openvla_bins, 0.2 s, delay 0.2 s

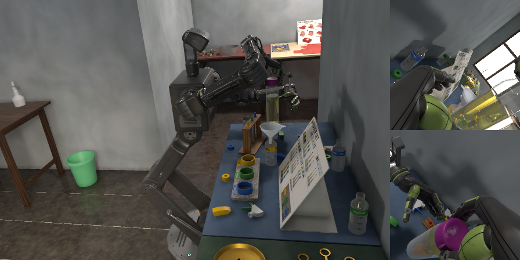R 376 -236 1577, 11 91 41, 99 -11 -3, 48, tips 15 14 125, 24 76 125, 7 76 125, -10 43 56, -22 41 51. L 455 -143 1663, -78 36 -52, -62 -26 74, 96, tips 15 9 124, 21 -103 125, 4 -103 125, -13 -103 122, -27 -98 105. Base. Camera 1642, -11 -90 -41

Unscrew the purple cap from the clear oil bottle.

128 132 130 128 131 129 88 128 128 128 128 128 128 128 128 128 128 128 128 128 128 128 128 129 128 127 128 129 255 128 128 128 128 128 128 128 128 128 128 128 128 128 128 128 128 128 128
